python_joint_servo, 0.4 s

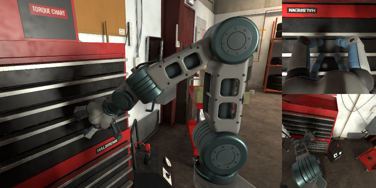R joints -10 -63 -7 134 29 1 -25, 502 389 43, 66 52 -54, -13 79 60, 58, tips 0 -37 157, 38 0 158, 0 39 158, -38 0 158. Torso joints 525. Camera -123 309 307, 95 -20 -25, -21 -98 -2
arm.servo_j([-0.178, -1.095, -0.130, 2.341, 0.500, 0.025, -0.433])
arm.gripper.move(0.058)
arm.move_thumb(0.000, -0.037, 0.157)
arm.move_index(0.038, 0.000, 0.158)
arm.move_middle(0.000, 0.039, 0.158)
arm.move_ring(-0.038, 0.000, 0.158)
torso.move(0.525)

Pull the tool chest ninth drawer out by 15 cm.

arm.servo_j([-0.023, -1.298, -0.257, 2.448, 0.535, -0.142, -0.454])
arm.gripper.move(0.056)
arm.move_thumb(0.000, -0.038, 0.158)
arm.move_middle(0.000, 0.038, 0.158)
arm.move_ring(-0.039, 0.000, 0.158)
